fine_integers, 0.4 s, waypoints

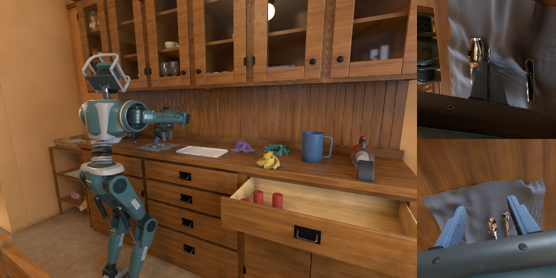R 467 -41 265, 0 0 -100, -100 -5 0, 60. L 473 118 209, -66 9 -75, 74 -10 -66, 2. Base. Camera -770 -1289 599, 80 56 -20, 57 -82 -3
46669,-4111,26526,-22749,21647,32,5982,47259,11786,20875,-19024,-16552,6308,169,0,0,0

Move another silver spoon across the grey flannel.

46661,-4107,26525,-22751,21646,33,5982,47170,11851,20561,-19037,-16535,6306,367,-5,-16,0
